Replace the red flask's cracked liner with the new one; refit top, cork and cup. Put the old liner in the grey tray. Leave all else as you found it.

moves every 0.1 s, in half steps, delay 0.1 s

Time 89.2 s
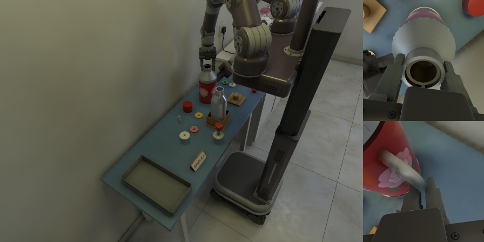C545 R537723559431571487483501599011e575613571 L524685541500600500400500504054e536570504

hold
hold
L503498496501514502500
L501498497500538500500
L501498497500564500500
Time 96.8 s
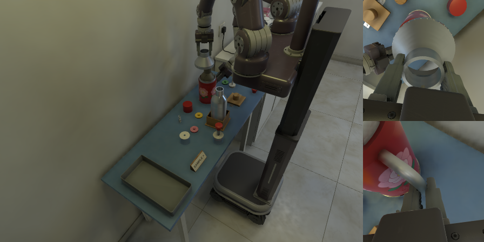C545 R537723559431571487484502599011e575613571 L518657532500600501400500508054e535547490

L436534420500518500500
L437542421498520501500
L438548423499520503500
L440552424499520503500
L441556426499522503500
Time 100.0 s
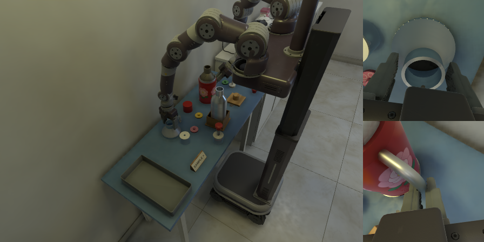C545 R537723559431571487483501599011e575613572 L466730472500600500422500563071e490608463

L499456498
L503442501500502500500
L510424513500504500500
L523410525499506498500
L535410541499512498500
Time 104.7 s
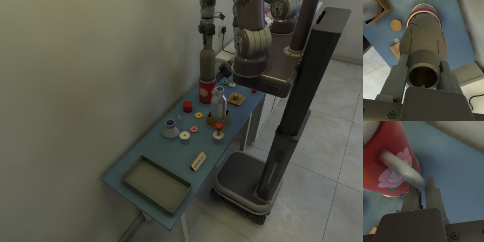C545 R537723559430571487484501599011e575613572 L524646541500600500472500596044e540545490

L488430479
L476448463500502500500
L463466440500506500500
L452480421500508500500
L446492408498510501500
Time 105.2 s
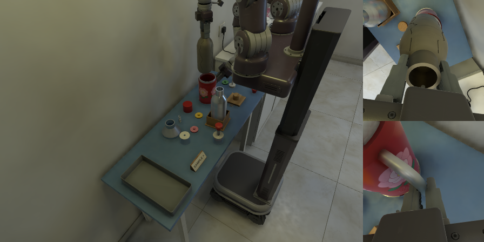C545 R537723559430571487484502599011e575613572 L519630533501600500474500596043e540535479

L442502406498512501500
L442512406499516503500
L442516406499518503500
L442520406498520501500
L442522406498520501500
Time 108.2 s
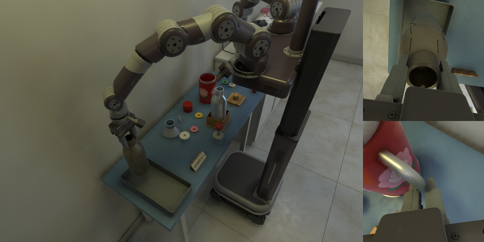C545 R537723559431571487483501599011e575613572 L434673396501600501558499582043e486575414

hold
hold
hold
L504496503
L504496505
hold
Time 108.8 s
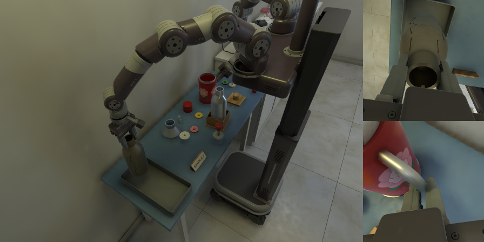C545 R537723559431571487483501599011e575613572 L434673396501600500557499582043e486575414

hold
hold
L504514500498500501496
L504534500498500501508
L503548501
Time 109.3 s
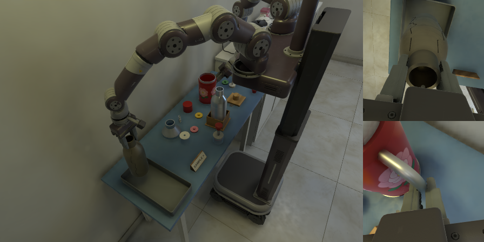C545 R537723559430571487483501599011e575613572 L434676396500600499557500582043e486576415

L503552501
L504544500
L504532500
L504522500
L506516499
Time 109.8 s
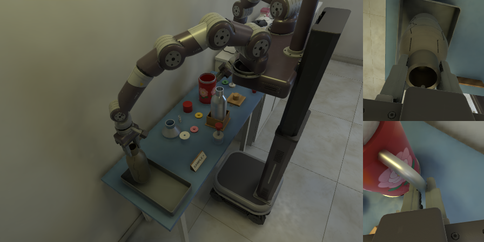C545 R537723559431571487483501599011e575613572 L434689396500600500557500582043e484586414

L519506489
L540504477500500500500
L557506462
L569508454
L576512451
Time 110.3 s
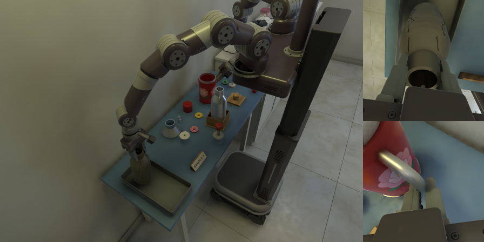C545 R537723559430571487484501599011e575613572 L442690390499600500558500582043e487584410

L578514450
L576518449
L572526451
L569534454
L566538458
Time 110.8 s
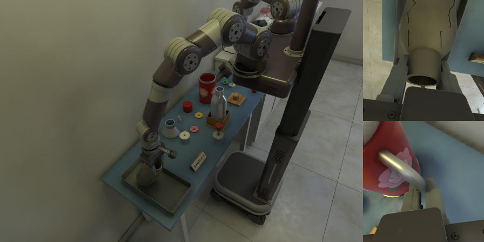C545 R537723559430571487483501599011e575613572 L462697377500600501558500582043e495582400

L556540465
L544542471
L530554479
L519572489
L511580495
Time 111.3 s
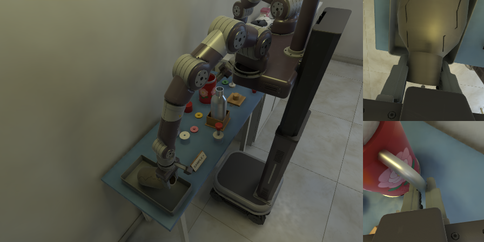C545 R537723559430571488483501599011e575613572 L474710368500600501558499582043e500591391

L506582499
L503572501
L501560502
Re500502496 L501546502e510558513
L501536502498500501500
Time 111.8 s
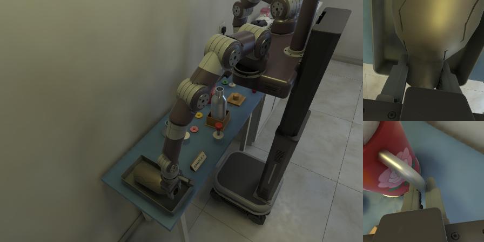C545 R537723559431571487483501599011e575613572 L474730368500600501557499582043e501612391

L501526502
L501518502
L500508500
hold
L503498501
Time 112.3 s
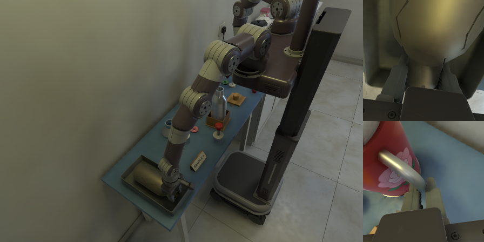C545 R537723559431571487483501599011e575613571 L474736368500600500558500582043e503621393

hold
L503498501500500500528
hold
hold
hold
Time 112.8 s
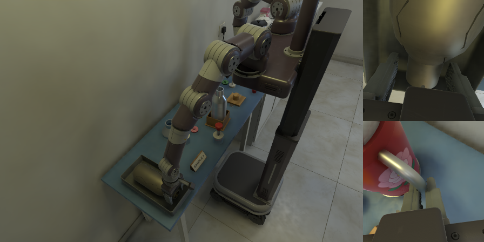C545 R537723559431571487483501599011e575613571 L474736368500600500557500582071e503621393

hold
L502490499
L502480499
L503470501
L500464500
L500464500
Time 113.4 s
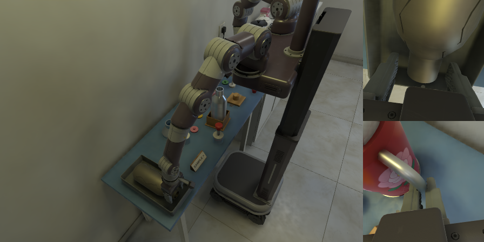C545 R537723559431571487483501599011e575613571 L474733368500600500558500582071e502617392

L502468499
L503480501
hold
hold
hold
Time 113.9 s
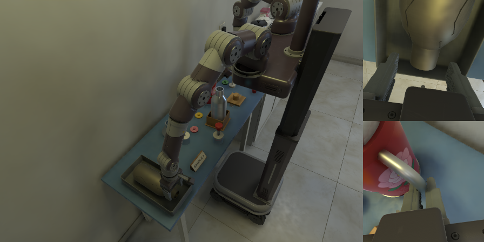C545 R537723559430571488483501599011e575613571 L474727368500600500558500582071e502610392

R501500502
R497500504 B498500500
R494500507 B495500500
R491498509 B493500500
R488498512 L504496498 B492501500
R485498516 B490501500
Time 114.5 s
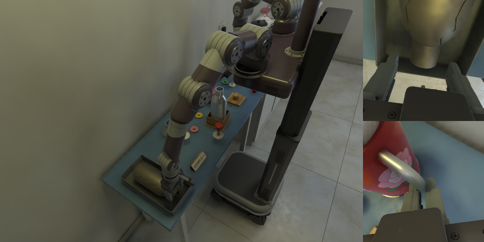C545 R537723559431571487483501599011e576613570 L476727367500600500558500582071e503610391

R482498517 B488501500
R480498518 B487501500
R481498520 B486501501
R479498521 B485501501
R477498522 B484501500
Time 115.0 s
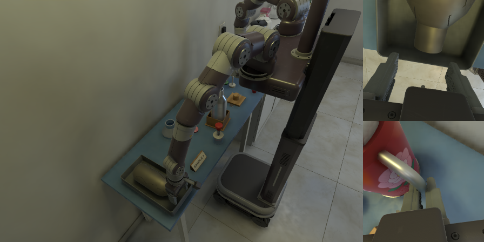C545 R537723559431571487483501599011e578613566 L481727363500600500557500582071e508610386

R476498520 B484501500
R479498521 B485501500
R481498520 B486501500
R481498520 B486500500
R480498518 B487500501
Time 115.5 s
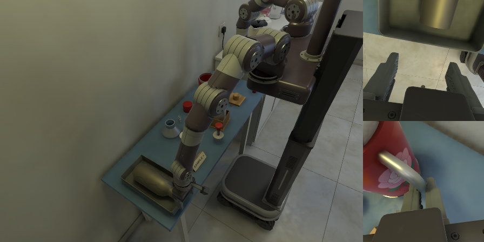C545 R537723559431571488483501599011e582614561 L488727357500600500557500582071e515610381

R483498517 B488501500
R487498515 B490501500
R490498511 B492500500
R493498508 B494500500
R496498506501502502500 B496500500
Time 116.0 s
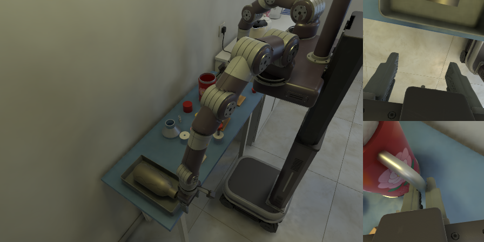C545 R537723559431571488483500599011e585614557 L493727353500600500557500582071e520610377

R500498504
hold
hold
hold
hold
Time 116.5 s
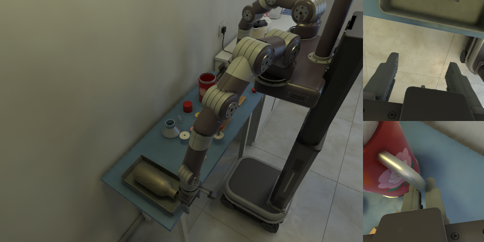C545 R537723559431571488483501599011e585614557 L493727353500600500557500582071e521610377

hold
R503498501500500500500 L508488521
L511476548
L517464569
L522458585
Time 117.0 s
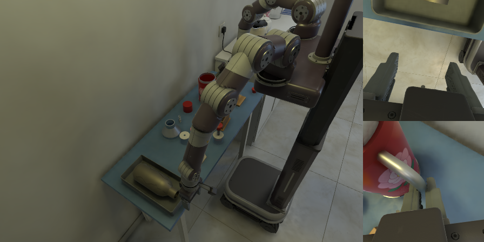C545 R537723559431571488483501599011e585614557 L494724358500600500557500582071e520606379

L524456593
L525456596
L528456597
L530456596
L530456596
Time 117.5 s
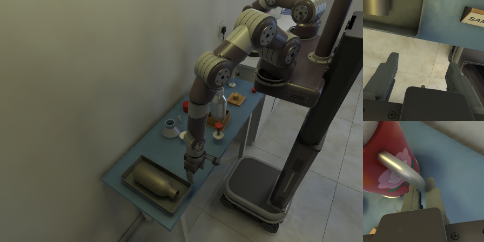C545 R537723560431571488484501599011e585614557 L500713383500600499557501582071e516589392

L530456596e510454573
L530458596e527458580
L531458598e539462583
L532458597e545462583
L533458599
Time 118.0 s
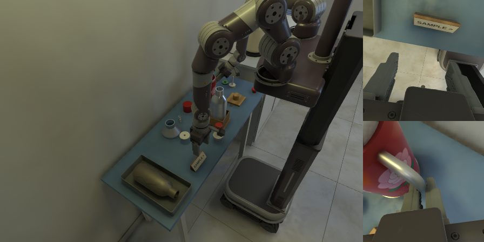C545 R537724560431571488484501599011e585614557 L508701409500600499557501582071e521576412

L533460599
L534460597
L534460597
L537462598
L539462597
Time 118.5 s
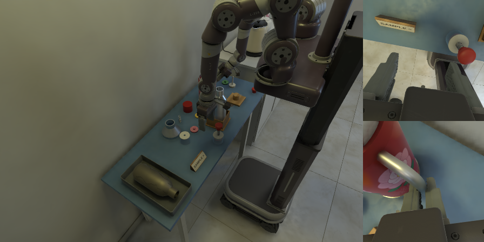C545 R537724560431571488484501599011e585614557 L516690435500600499557501582071e531565433

L539462597504500498500
L538462599
L540462599
L541462596
L541462596
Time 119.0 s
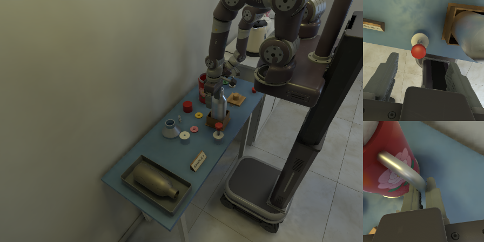C545 R537724560431571488484501599011e585614557 L526680461499600499557501582071e542557449

L539464592
L538468586
L532474569
L522482547
L511490524
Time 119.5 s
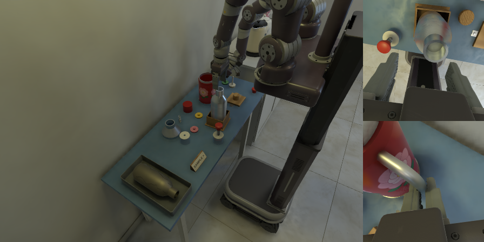C545 R537724560431571488484501599011e585614557 L536672484499600499557501582071e552552459

L505494506
hold
hold
hold
hold
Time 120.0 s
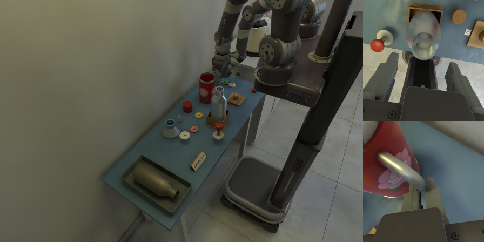C545 R537724560431571488484501599011e585614557 L537670487500600499557501582071e553552460

L499500498
L498500496
hold
hold
hold
L501518497
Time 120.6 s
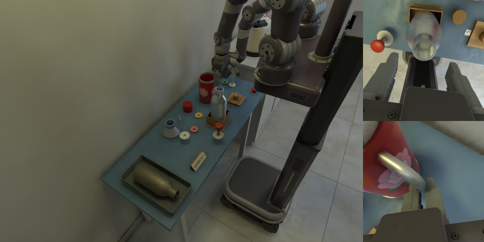C545 R537724560431571488484501599011e585614557 L537671487500600500557500582071e553552460

L501540497
R501498497 L501554497
L499560498
L501552497
L503540496
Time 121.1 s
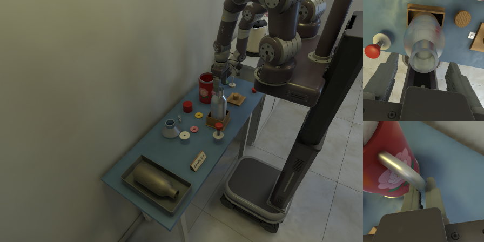C545 R537724560431571488483501599011e585614557 L537682488500600499557501582071e550560465

L503530496
L501522497
L501510497
hold
hold
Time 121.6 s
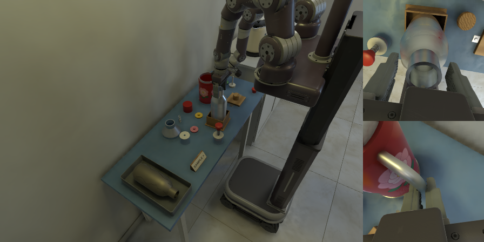C545 R537724560431571488483501599011e585614557 L537690488500600499557500582071e548567468

L501498497500500500471
hold
hold
hold
hold
L501488497503500501496
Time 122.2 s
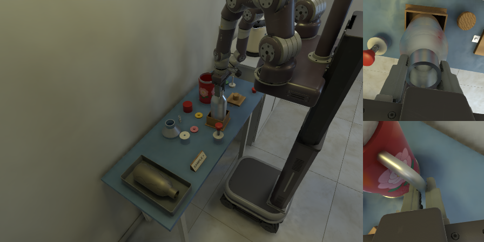C545 R537724560431571488483501599011e585614557 L537690488500600499557501582044e548567468

L501476497
L499462498500500500500
L499450498
L501436497
L501428497
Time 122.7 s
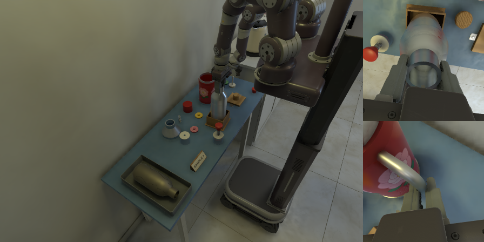C545 R537724560431571488484501599011e585614557 L537682487500600500557500582044e550561465

L499436498
L499452498
L501472497
hold
hold
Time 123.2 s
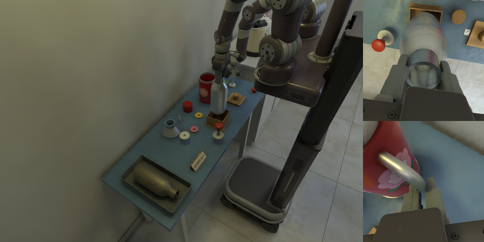C545 R537724560431571488484501599011e585614557 L537668487500600500557500582044e554550459

hold
hold
R503496496 B501500500
R506498493 B503500500
R509498491 B505500500
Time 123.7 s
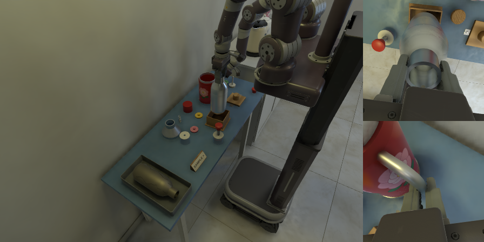C545 R537723560431571488484501599011e585614557 L537668487500600500557500582044e553550459

R513498490 B507500500
R514498487 B510499499
R517498485 B511499499
R519498484 B512499500
R523498483 L502496499 B514500500
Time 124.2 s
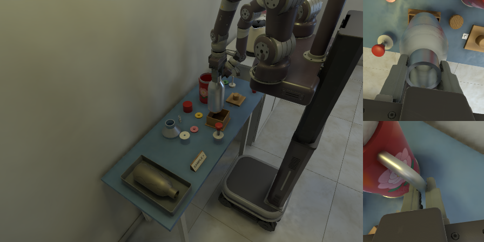C545 R537724560431571488484501599011e583613559 L533669491500600500557500582044e550550462

R524498480 B515500499
R521498479 B515499499
R523500478 B515499500
R526500479 B516499500
R524498480 B516499500
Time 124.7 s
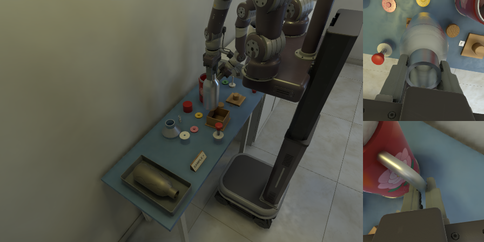C545 R537723560431571488484501599011e579613564 L526668496500600500558500582044e544550467

R522498481 B515500499
R520500482 B513500499
R518500483 B512499500
R519498484 B511499500
R516498486 B510500500
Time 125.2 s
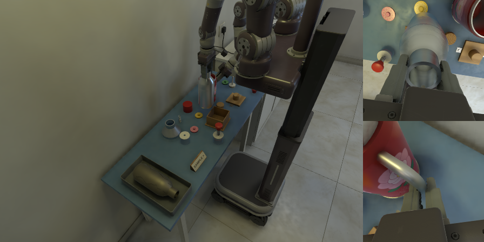C545 R537723560431571488484501599011e576613569 L520668500500600500558500582044e537550472

R511500490502498499500 B508500500
R507500492 B506500500
R506498493
B501500500
hold
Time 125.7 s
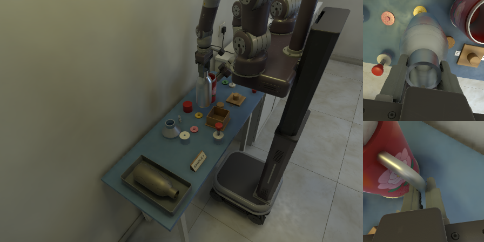C545 R537723560431571487483501599011e575613572 L517669503500600500558500582044e534550474

R501500497
hold
L499498498
hold
R501498497503500501500
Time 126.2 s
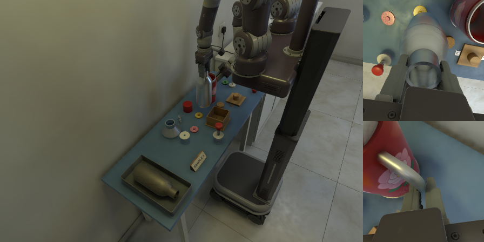C545 R537723560431571487483502599011e575613572 L517669503500600500558500582044e534550474

hold
hold
hold
R501498497500500500500 L501472497500496500500
L503446501500492500500
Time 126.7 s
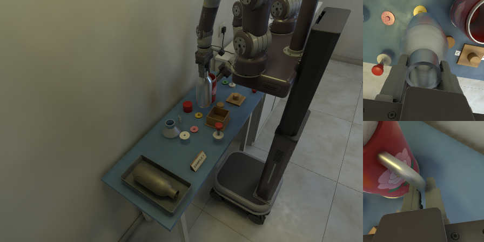C545 R537723560431571487484502599011e575613572 L518668502500600500557500582044e534550474

L503422507500480500500
L503408516502466499500
L506404532502456499500
L510412549499450498500
L513428571499450498500
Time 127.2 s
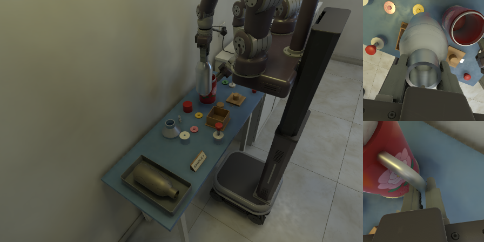C545 R537723560431571488484501599011e575613571 L519646508499600500532500595044e540538467

L515446588502450499500
L519470597504450498500
L520488599504452498500
L518502586502464499500
L516514568503478501500
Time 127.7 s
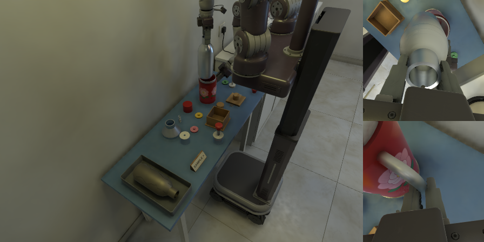C545 R537723560431571487484502599011e575613572 L523637533500600499486501599044e541539478

L510532540
L504548514
L501560497502500499500
L499568494
L499572494
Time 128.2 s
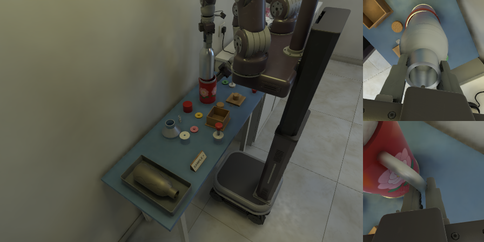C545 R537723560431571487484502599011e574613572 L524649541500600500479500598044e540548488

L500570496
L500570496
L500570496
L500570496
L500568496
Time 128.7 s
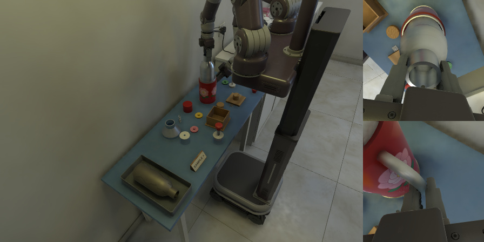C545 R537723560431571487484502599011e575613572 L524670541500600500479500598044e538560495

L500564496
L500556496
L500542496
L500528496
L500516496
